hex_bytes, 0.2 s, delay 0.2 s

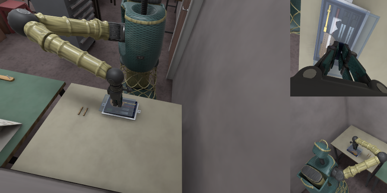R -100 697 456, -1 100 -1, -14 -1 -99, 12. Base. Camera 776, 8 80 60, 99 -10 0

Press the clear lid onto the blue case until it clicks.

80A7F3818800800800FEF800800800
